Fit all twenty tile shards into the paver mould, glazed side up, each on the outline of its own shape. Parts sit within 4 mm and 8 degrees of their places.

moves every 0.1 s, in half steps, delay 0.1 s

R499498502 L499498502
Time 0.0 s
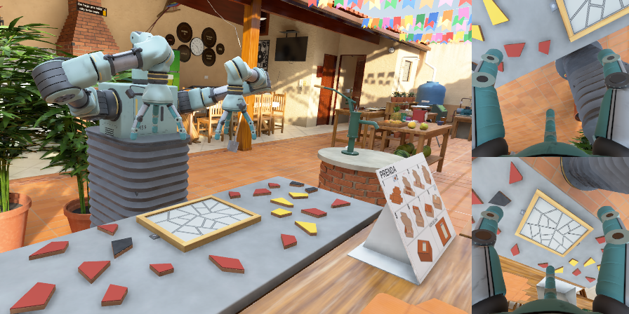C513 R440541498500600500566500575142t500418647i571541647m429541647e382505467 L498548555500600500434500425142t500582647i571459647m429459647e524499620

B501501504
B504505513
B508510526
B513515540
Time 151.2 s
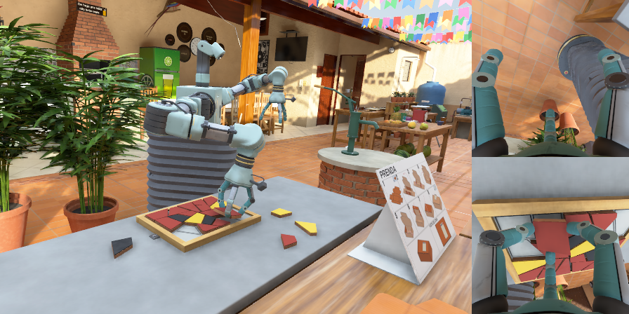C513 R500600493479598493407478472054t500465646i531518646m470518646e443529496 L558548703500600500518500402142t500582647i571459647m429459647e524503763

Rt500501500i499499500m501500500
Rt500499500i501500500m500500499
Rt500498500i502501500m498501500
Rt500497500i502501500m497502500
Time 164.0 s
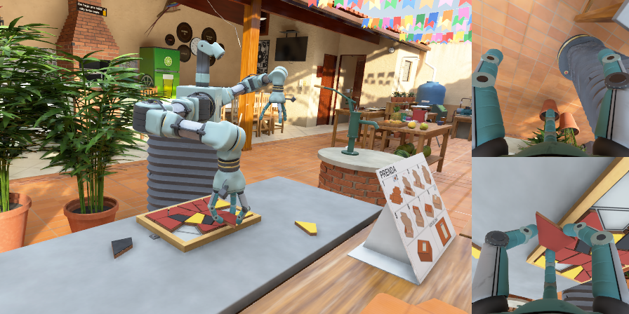C513 R493595471510599512416502554043t500471646i527515646m475514646e427529500 L557548703500600500518500402142t500582647i571459647m429459647e524503763

R352502512503420481500
R384504510502438486500
R420506509501458490500m508499498
R456504505501476493500
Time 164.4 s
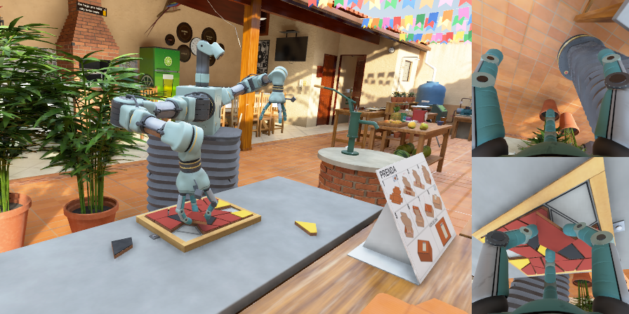C513 R472596472513598518402510518043t500471646i527515646m475515646e412527508 L557548703500600500518500402142t500582647i571459647m429459647e524503763

R479502503
hold
hold
hold
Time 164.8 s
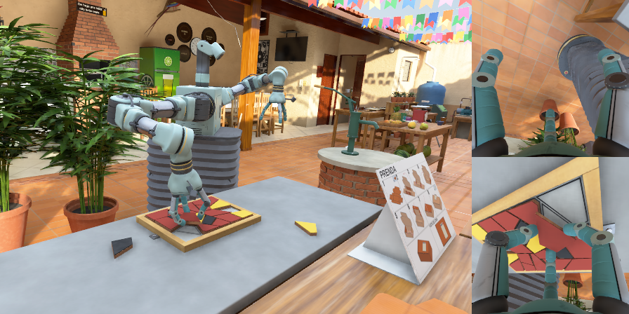C513 R470596473514597519402511514043t500471646i527515647m475515646e411527509 L557548703500600500518500402142t500582647i571459647m429459647e524503763

R499504502
R499512502501498498500t500503499i493497498m506498498
R499522502t500502499i494498498m505499498e504518498 Le503500497
R499524502
R499520502m504499499
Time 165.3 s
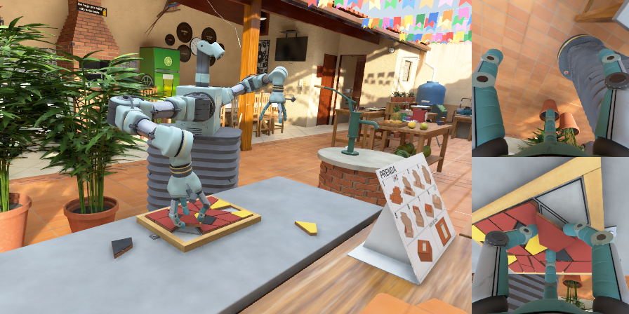C513 R470599473514597520402512513044t500471646i527515647m475515646e411529509 L557548703500600500518500402142t500582647i571459647m429459647e524503763

R499514502t500501500i496498499m503499500
Ri499499500m501500500
Rt500499500i501500500m500501500
Rt500498500i502501500m499501500
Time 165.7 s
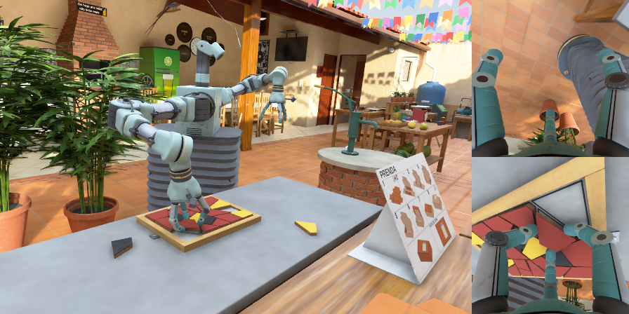C513 R470602473514597520402512513045t500471646i528516647m474515647e411530509 L557548703500600500518500402142t500582647i571459647m429459647e524503763

Rt500496500i503502500m497502500
hold
Ri501501500
Rt500498500m498501500
R499496502
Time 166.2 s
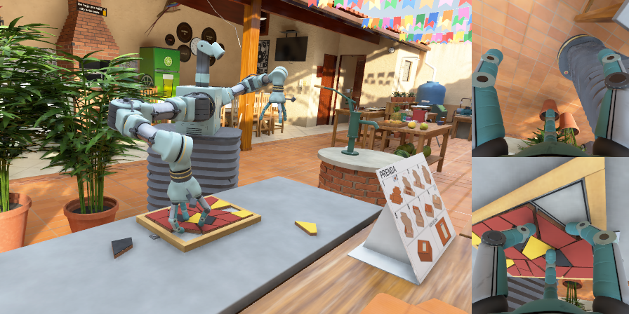C513 R470602473514597520402512513053t500466646i531517647m471517647e411530509 L557548703500600500518500402142t500582647i571459647m429459647e524503763

R499484502
R497472500m499500500
R488464495497502500500
R473462488496504502500t500497500i502502500m497501500
R445472472492506506500
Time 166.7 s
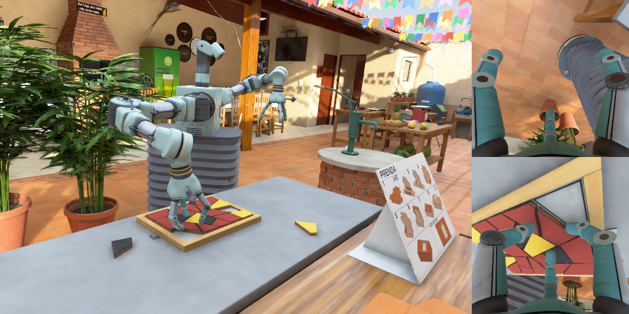C513 R469598472514597519402512513054t500465646i531517647m470518647e410528509 L557548703500600500518500402142t500582647i571459647m429459647e524503763

R419482456489510509500t500497500m497501500e478486513
R397492442487514513500
R385496435486516514500
R379502433486516514500
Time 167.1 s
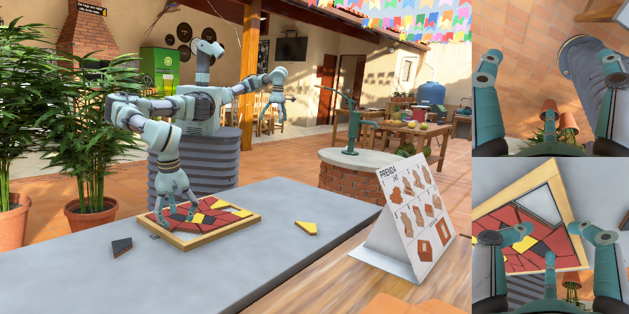C513 R457595465510599513402508518060t500462646i532519647m467519647e407525512 L557548703500600500519500402142t500582647i571459647m429459647e524503763

R379504433486516514500
R385506438484514513500e489502507
R397510442485514511500
R419514456489510509500
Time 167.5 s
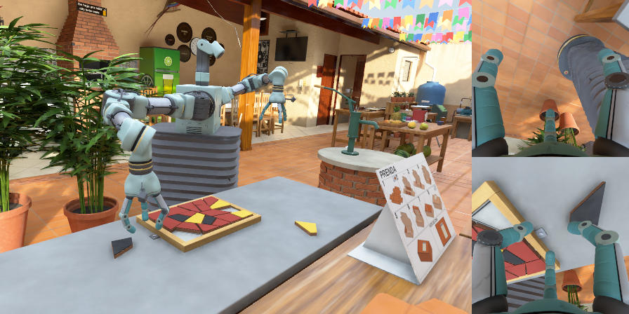C513 R437597454503600504404502527060t500462646i532519647m467519647e405524513 L557548703500600500518500402142t500582647i571459647m429459647e524503763

R443516471492508506500
R469512484
hold
hold
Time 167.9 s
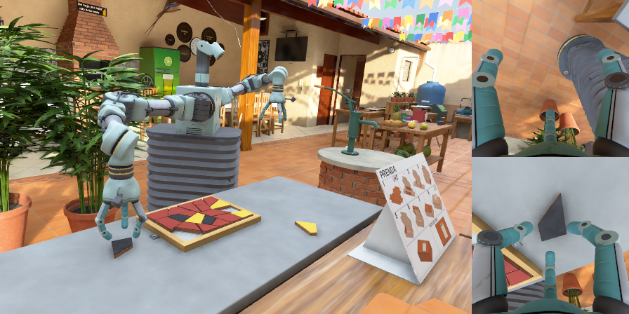C513 R428599448500600500405500531060t500462646i532519647m467519647e405526513 L557548703500600500518500402142t500582647i571459647m429459647e524503763

hold
hold
R499518502
R500538500
R502544501
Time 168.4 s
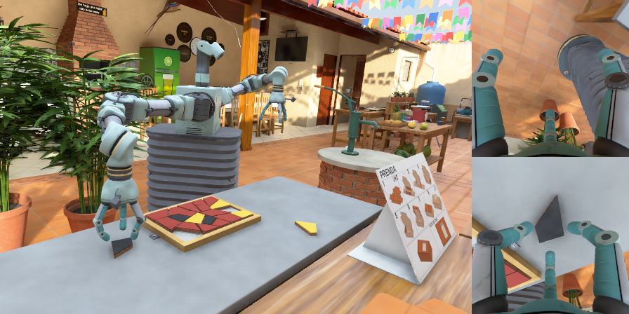C513 R428601448500600500405500531060t500462646i532519647m467519647e405527513 L557548703500600500518500402142t500582647i571459647m429459647e524503763

R499536502499500502500t500504500i496497500m504498500
R499520502t500505500i495497500m505498500
Rm505498500
Rt500504500i495497500m505497500
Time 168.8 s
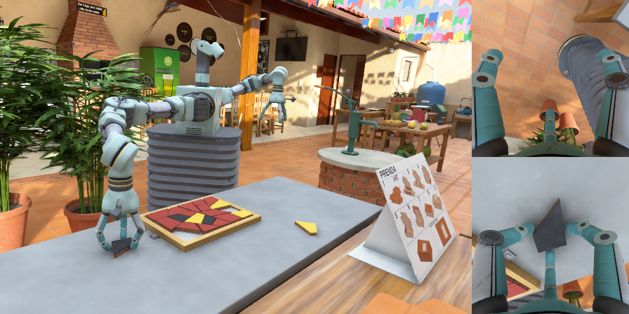C513 R428607448499600500405499531052t500466646i529517647m470517647e406530512 L557548703500600500518500402142t500582647i571459647m429459647e524503763

Rt500504500i495497500m504497500
Rt500501500i499499499m501499499
Rt500503499i495497498m505497498
Rt500505498i493495497m508496497
R499494502
R497482503t500506499i493496498
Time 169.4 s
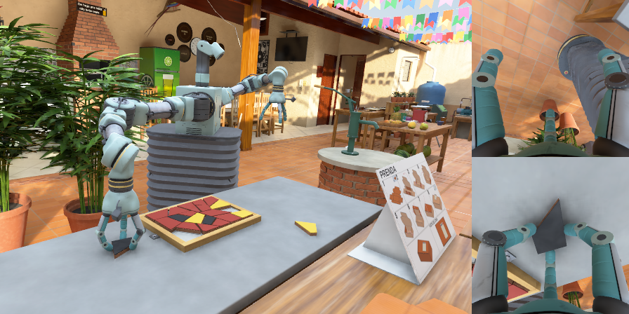C513 R428607448499600500405499531048t500468646i527516647m473516646e406530512 L557548703500600500518500402142t500582647i571459647m429459647e524503763

R499468504m507495498
R508454512500506500500m506495498e488480511
R524448525500514500500
R553446549499530502500
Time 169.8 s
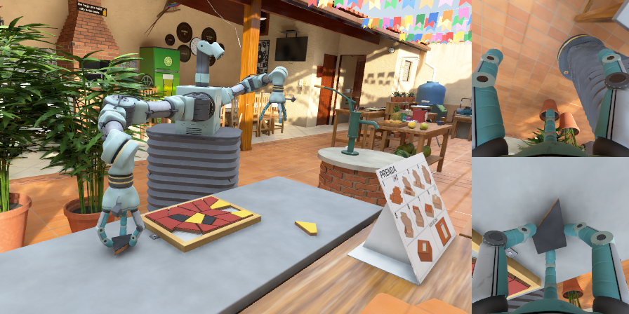C513 R429603449499600500405499532047t500468647i527516647m473516646e404527513 L557548703500600500518500402142t500582647i571459647m429459647e524503763

R580448572497542503500
R602462593496554505500e483486514
R614478603496562505500
R620490608496566505500
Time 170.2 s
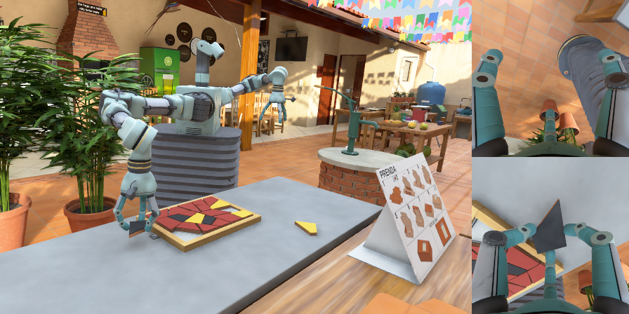C513 R442596460497600498415498553047t500468647i527516647m473516646e402524516 L557548703500600500518500402142t500582647i571459647m429459647e524503763

R622494610495568503500
R622496610495568503500e533526473
R621498611495568503500e546530463
R621498611494566501500e564534457
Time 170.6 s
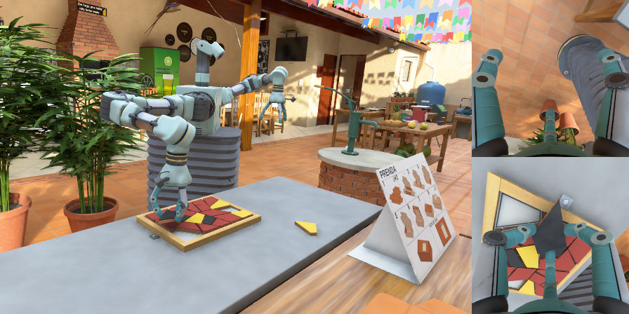C513 R462595477494600497441499580047t500468647i527516646m473516646e406527512 L557548703500600500518500402142t500582647i571459647m429459647e524503763

R621496611493566502500e581532450
R622498610493566502500
R620498608493568502500
R613502602493564502500
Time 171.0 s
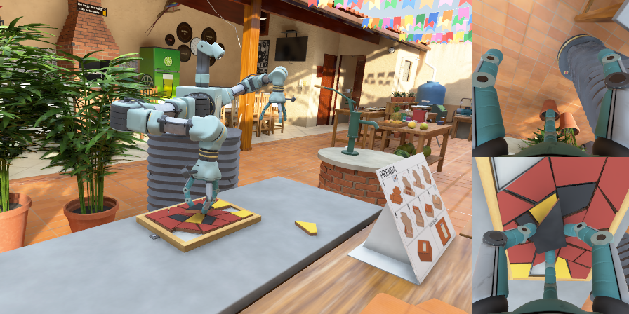C513 R482595495491599496473502596047t500468647i526516646m473516646e420532504 L557548703500600500518500402142t500582647i571459647m429459647e524503763

R602502593493558502500
R577504573494544501500
R553506552496530499500
R527504527498518499500
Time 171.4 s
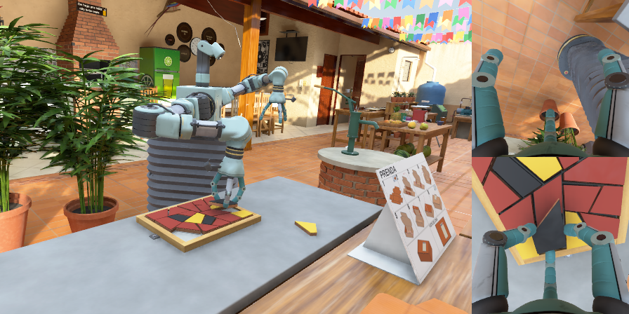C513 R498596509488599495503505600047t500468647i526516646m473516646e438533497 L558548703500600500518500402142t500582647i571459647m429459647e524503763

hold
R502498504t500506498i494495498
hold
hold
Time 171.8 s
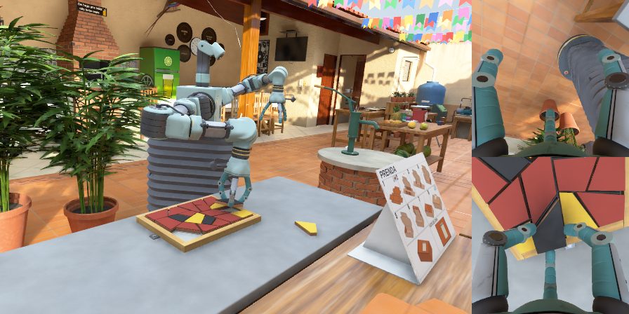C513 R501597511488599495509506599047t500468647i527515646m473516646e440533497 L557548703500600500518500402142t500582647i571459647m429459647e524503763

hold
R499502502i495496498m506497499
R500510503499500502500t500505498m505497499
R499516502i496497499
R499518502t500504499m504497499
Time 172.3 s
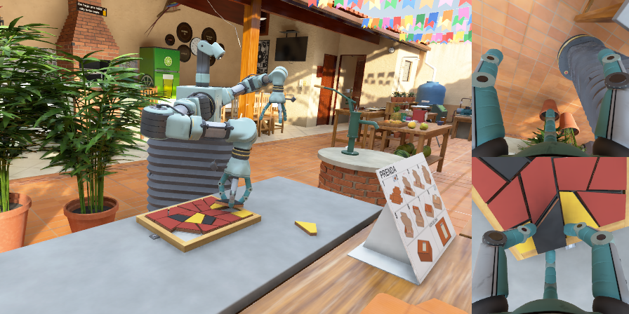C513 R501598511488599495509506599047t500468646i527515646m473516647e441533497 L557548703500600500518500402142t500582647i571459647m429459647e524503763

R499516502
R499510502t500503499i497498499m503497499
Rt500501500i499499500m501499500
R499500502t500499500i501500500m499500500
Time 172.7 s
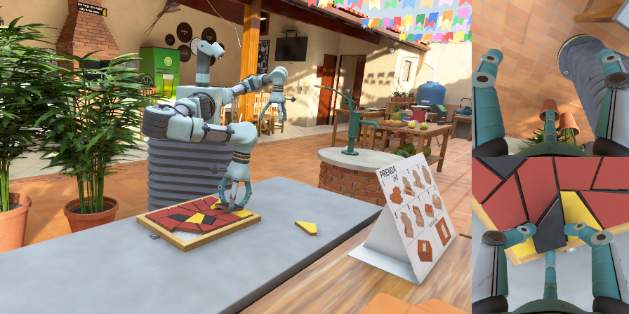C513 R501601511487599495509506599048t500467646i527515647m473516647e441533496 L557548703500600500518500402142t500582647i571459647m429459647e524503763

Rt500498500i502501500m498501500
Rt500497500i503502500m497502500
hold
Rt500499500
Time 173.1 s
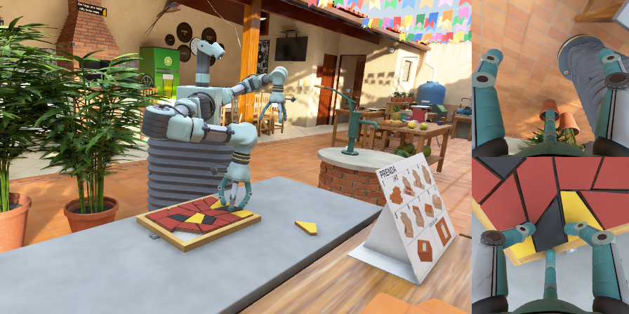C513 R501601511488599495509506599053t500465647i529517647m471517647e441533496 L557548703500600500518500402142t500582647i571459647m429459647e524503763

Rm498502500
R499496502
R499486502m498501500
R500474500m498501500
R510466498501494498500i501501500
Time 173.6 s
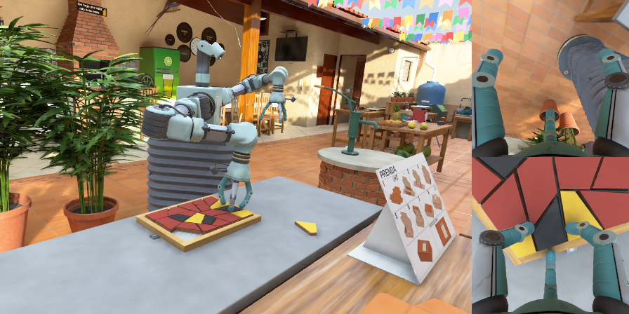C513 R501600511488599495509506599056t500464647i530517647m469519647e441532496 L557548703500600500518500402142t500582647i571459647m429459647e524503763

R528466492503484500500
R562474482504466498500m500499500
R594484472507450498500t500499500
R622492464509436495500
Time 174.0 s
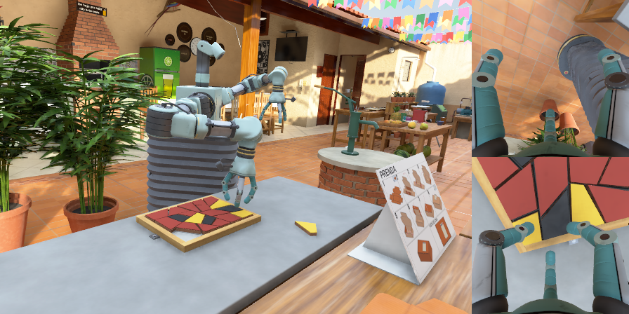C513 R509596508489599495494504600057t500464647i531518647m468519647e448531495 L557548703500600500518500402142t500582647i571459647m429459647e524503763

R636496459509430495500
R642498457509426492500
R645498457508424494500e625480506 Le501498498
R645500457506424492500e629480514
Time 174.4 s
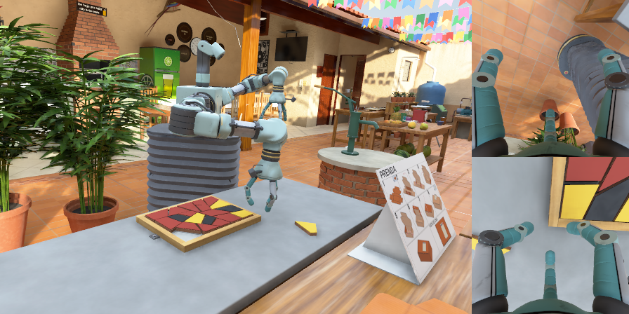C513 R532596501493600498455499589057t500463647i531518647m468518647e466529494 L558548703500600500518500402142t500582647i571459647m429459647e524503763

R642500457505424491500e630476522
R634504458505428491500e623486527
R620508462504436493500
R591514472501450493500
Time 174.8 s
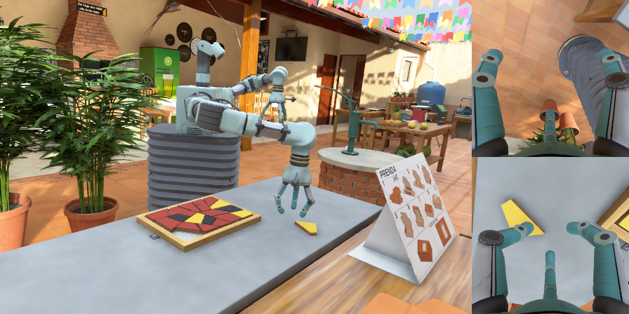C513 R555597494497600500424498564057t500463647i531518647m468518647e487526498 L558548703500600500518500402142t500582647i571459647m429459647e523503763

R564518480499464494500
R533512491
R514506496
R503500500500498497500
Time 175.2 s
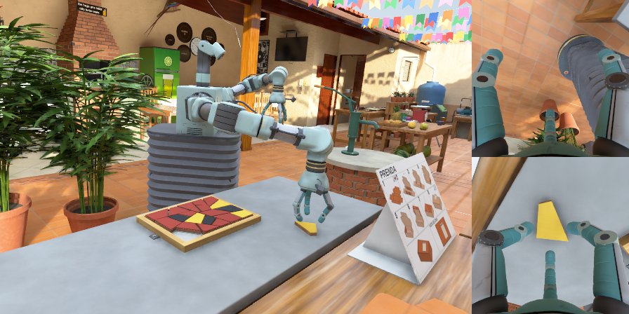C513 R563600492499600500414500552057t500463647i531518647m468518647e495526501 L557548703500600500518500402142t500582647i571459647m429459647e523503763

hold
hold
R497496503500500500500
R497506503
R496526502
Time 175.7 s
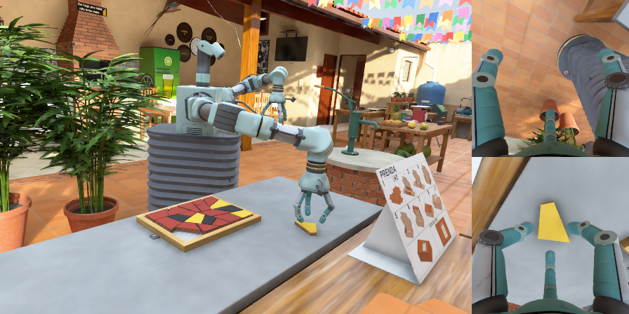C513 R563600492500600500414500552057t500463647i531518647m468518647e494527501 L557548703500600500518500402142t500582647i571459647m429459647e523503763

R496538502
R497538503
R497526503t500505500i495497500m505498500
R499512502
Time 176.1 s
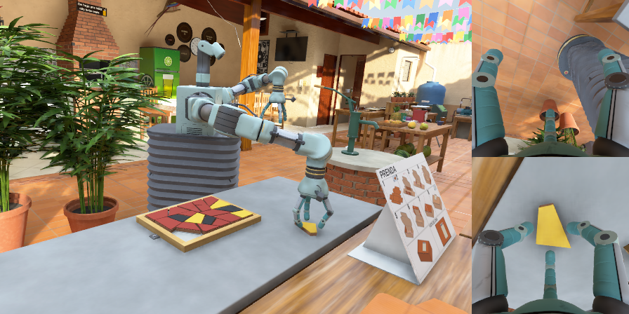C513 R563606492500600500414500551057t500463647i531518647m468518647e495529501 L557548703500600500518500402142t500582647i571459647m429459647e523503763

Rt500505500m505498500
Rt500505500i495497500m504497500
Rt500502500i499499500m504497500
Ri498499499m501499499
Rt500504498i494496497m505497498
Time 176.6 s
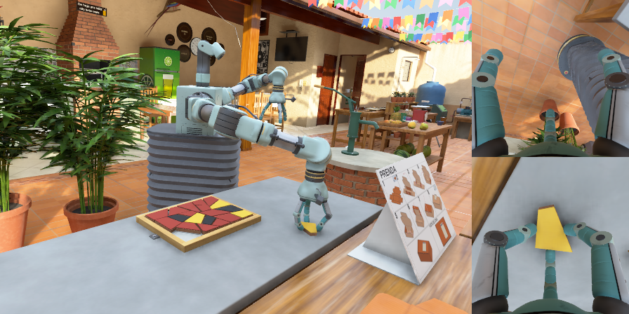C513 R563607492500600500414500551047t500468647i527516647m473515647e495530501 L557548703500600500518500402142t500582647i571459647m429459647e523503763

Rt500506498i491495497m507496497
R499490502i492495497
R499474502
R490460499500504500500
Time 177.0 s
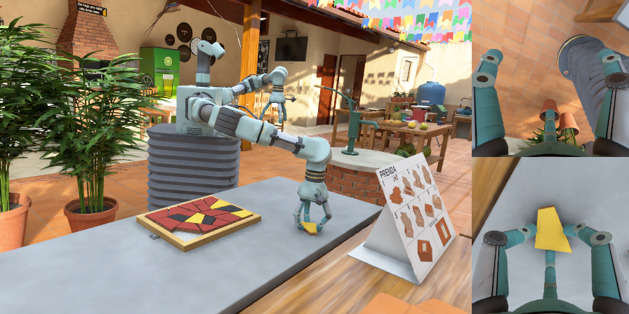C513 R563606492500600500414500551045t500469646i526515646m474515646e495529501 L558548703500600500518500402142t500582647i571459647m429459647e523503763

R475450495500514500500m507497498
R445446485503534500500
R409444471504558501500
R376454459504580501500
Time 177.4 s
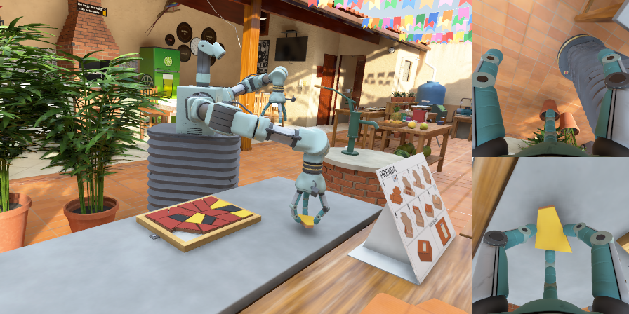C513 R557598490500600501423500564045t500469646i526515646m474515646e487527498 L558548703500600500518500402142t500582647i571459647m429459647e523503763

R355470452506594502500
R345486449506602502500
R341494448507606504500
R341496448506606505500
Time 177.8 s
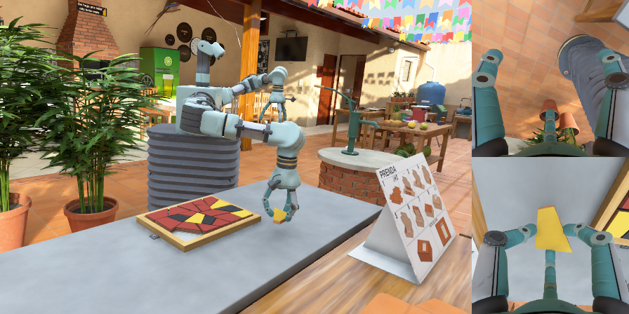C513 R533595481501600504468496595045t500469646i526515646m474515646e464528494 L557548703500600500518500402142t500582647i571459647m429459647e523503763

R341496448508606506500e367524509
R341496448506606508500e372528516
R341498448506606508500
R341500448506606508500
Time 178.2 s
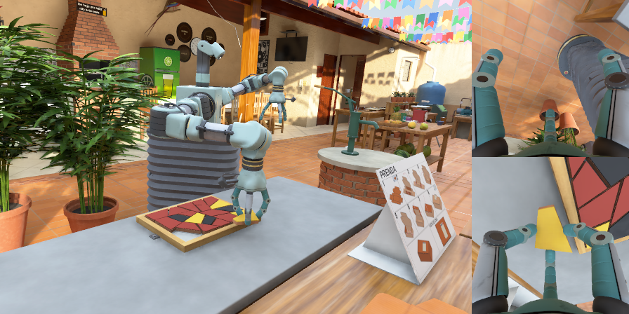C513 R507595473501600507527493596045t500469646i526515646m474515646e442533496 L557548703500600500518500402142t500582647i571459647m429459647e523503763

R341500448506606508500
R345500449507602511500e412518531
R354502453507594511500
R379504461505578509500
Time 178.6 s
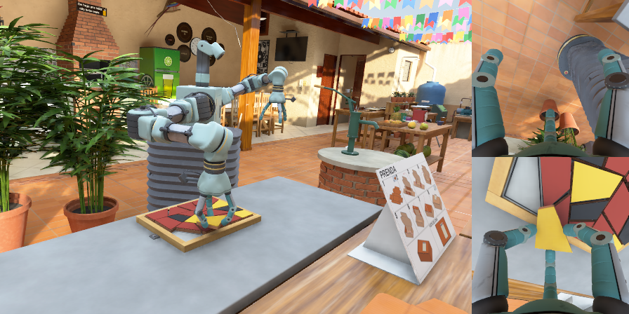C513 R482595464501599511575492565045t500469646i526515646m474515646e426536502 L557548703500600500518500402142t500582647i571459647m429459647e524503763

R411506472504558508500t500506498i494495498
R443506484501536506500
R472502493500520503500
hold
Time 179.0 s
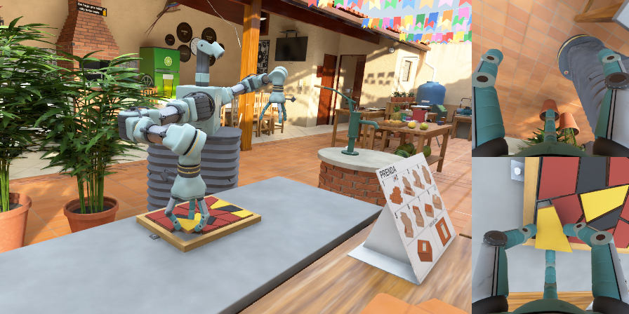C513 R470597461501599512590494542045t500469646i526515647m474515646e420537504 L557548703500600500518500402142t500582647i571459647m429459647e524503763

hold
hold
R500504500500498500500
R500510500t500505499m505498499
R500518500t500504499i495496498
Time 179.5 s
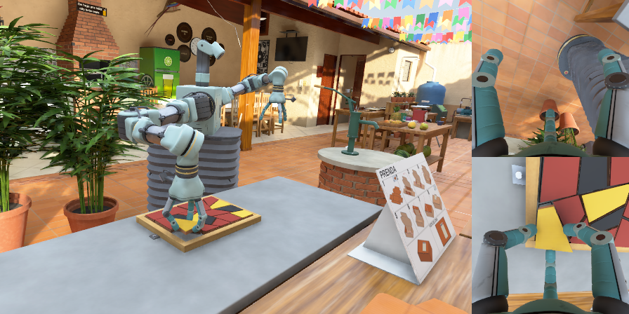C513 R470597460501599512591494541045t500469646i526515647m474515646e421537504 L557548703500600500518500402142t500582647i571459647m429459647e524503763

R500520500
R499516502m504498499
R499512502t500503499i496497499m503499499
R499504502500500500500t500501500i499499500m501499500
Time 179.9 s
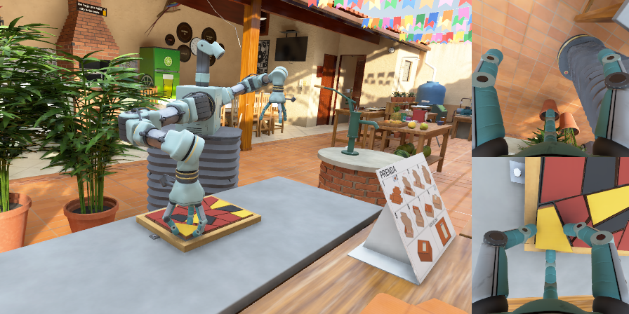C513 R470601460501599512591494542046t500469646i527515647m474516646e421538504 L557548703500600500518500402142t500582647i571459647m429459647e524503763

Rt500499500i501500500m499500500
Rt500498500i502501500m498501500
Rt500497500i503502500m497502500
hold
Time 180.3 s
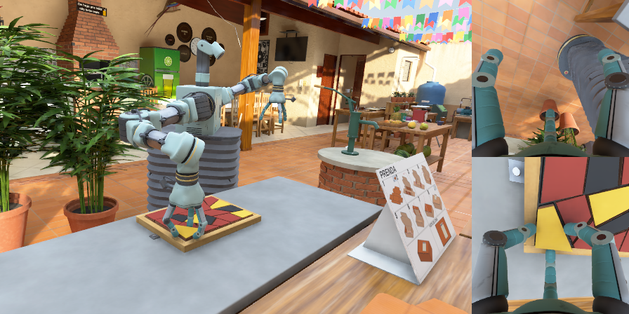C513 R470602460501599513591494542049t500467647i528516647m473516647e421538504 L557548703500600500518500402142t500582647i571459647m429459647e524503763

Rm498501500
hold
Rm499500500
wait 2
R497484503
R499472504
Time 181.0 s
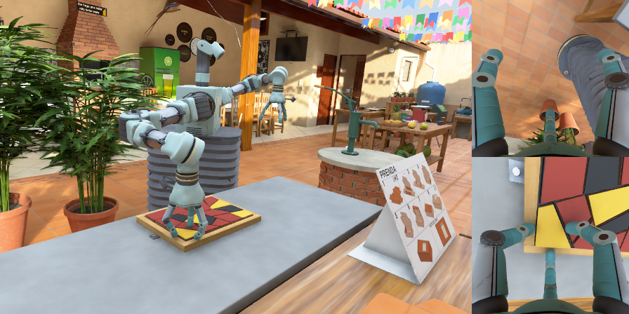C513 R470602460501599513591494542054t500465647i530517647m470517647e421538504 L557548703500600500518500402142t500582647i571459647m429459647e524503763

R502458517500496500500e493492502
R507450532497490500500t500496500i503502500m497502500
R514438564496480499500t500492500i507504500m493504500
R521428596493472496500
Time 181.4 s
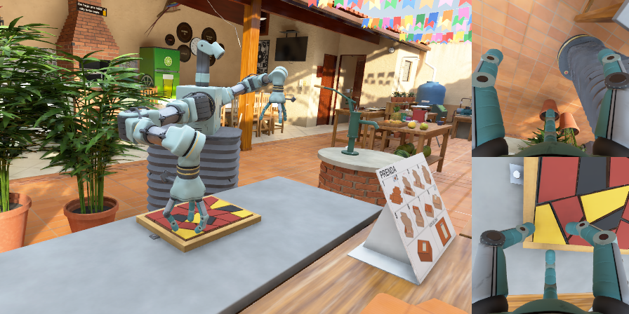C513 R471596463500599512589494545057t500463647i531518647m469518647e419536505 L557548703500600500518500402142t500582647i571459647m429459647e524503763

R528422622490464497500
R531424638490460497500e466486519
R533428642491456498500
R533434642491456498500
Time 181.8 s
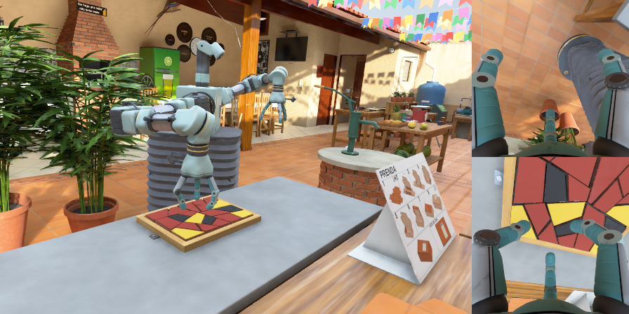C513 R476584482500600506579496562069t500458647i537521647m463521647e412533508 L557548703500600500518500402142t500582647i571459647m429459647e524503763

R531442635491458498500
R528450622493464499500
R521460596494472501500e523496485
R515472567497480500500e522500487
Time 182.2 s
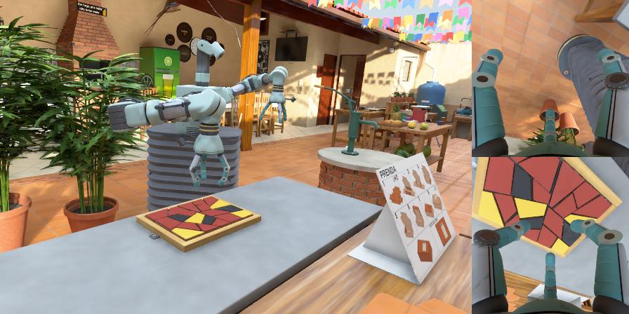C513 R481575502500600501563500578069t500458647i537521647m463521647e413531507 L557548703500600500518500402142t500582647i571459647m429459647e524503763

R506484539
hold
hold
hold
